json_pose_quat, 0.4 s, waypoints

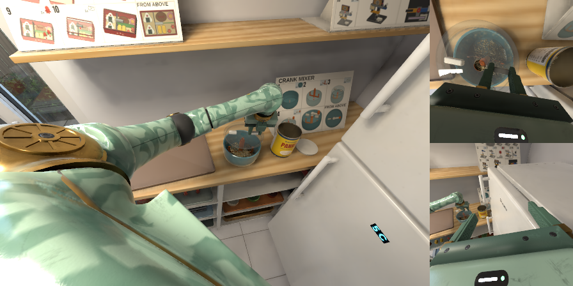R 358 -307 611, 83 47 -29, 54 -80 25, 110. L 572 236 160, 21 16 -96, 62 -79 1, 31. Base. Head 40 49. Camera 88 50 646, 50 42 -75, 64 -77 0
{"right": {"position": [0.358, -0.307, 0.611], "rotation": [0.073, -0.743, -0.306, -0.591], "gripper": 0.110}, "left": {"position": [0.572, 0.236, 0.160], "rotation": [0.041, -0.937, -0.323, -0.126], "gripper": 0.031}, "base": [0.000, 0.000, 0.000], "head": [0.699, 0.851]}

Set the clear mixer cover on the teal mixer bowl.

{"right": {"position": [0.359, -0.306, 0.611]}, "left": {"position": [0.573, 0.237, 0.123], "rotation": [0.017, -0.945, -0.321, -0.066], "gripper": 0.021}}
